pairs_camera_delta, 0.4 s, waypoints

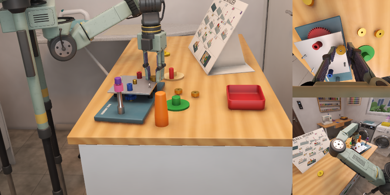R 26 -76 1175, 6 92 39, 88 14 -45, 33. Base. Camera 473, -6 -92 -40

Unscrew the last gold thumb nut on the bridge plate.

position x=+0 y=+0 z=+0 rotation rx=+1.6 ry=+23.0 rz=+9.9 | base forward=+0 left=+0 turn_left=+0.0
